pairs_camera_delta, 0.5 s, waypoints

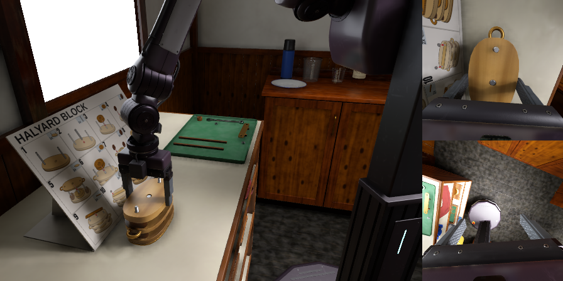R 559 -422 1202, 0 91 42, 98 -8 16, 110. L -149 134 729, 0 90 43, 97 11 -24, 91. Base. Camera 1371, 0 -91 -42

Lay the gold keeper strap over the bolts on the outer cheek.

R: position x=+0 y=+0 z=+0 rotation rx=+0.0 ry=+0.0 rz=+0.1 | L: position x=+0 y=-6 z=-3 rotation rx=+0.0 ry=+0.0 rz=+0.1 grip=+10 | base forward=+0 left=+0 turn_left=+0.0
